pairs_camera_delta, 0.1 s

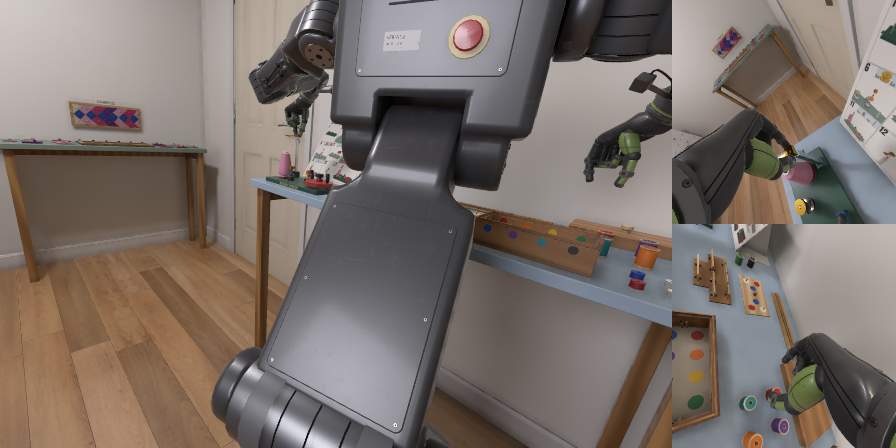R 575 -98 656, -9 95 28, -11 -29 95, 33, tips 16 14 124, 15 80 125, 6 44 74, -10 40 66, -21 40 59. L -151 -356 1207, -11 95 28, 71 27 -65, 3, tips 16 -34 124, 17 -59 126, 7 -45 63, -10 -43 56, -22 -42 51. Base. Camera 1005, 9 -95 -28

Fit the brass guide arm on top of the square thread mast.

R: position x=+0 y=+0 z=+0 rotation rx=+0.0 ry=+0.0 rz=+0.0 grip=+1 thumb thumb_x=+0 thumb_y=+0 thumb_z=+0 index index_x=+0 index_y=+0 index_z=+0 middle middle_x=+0 middle_y=+0 middle_z=+0 ring ring_x=+0 ring_y=+1 ring_z=-1 little little_x=+0 little_y=+0 little_z=+0 | L: position x=+0 y=+2 z=+0 grip=-3 thumb thumb_x=+2 thumb_y=-16 thumb_z=-5 index index_x=+2 index_y=+15 index_z=-5 middle middle_x=+0 middle_y=+0 middle_z=+0 ring ring_x=+0 ring_y=+1 ring_z=+0 little little_x=+0 little_y=+0 little_z=+0 | base forward=+0 left=+0 turn_left=+0.0
